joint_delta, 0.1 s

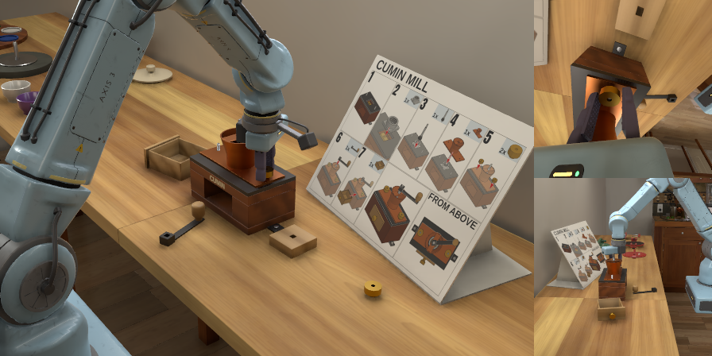R joints -11 29 3 106 -16 53 -120, 534 116 111, 0 1 -100, -86 -52 0, 32. Torso joints 516. Base. Camera -148 -772 672, 55 70 -45, 79 -61 1

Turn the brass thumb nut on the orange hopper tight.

R535504543494465502362468
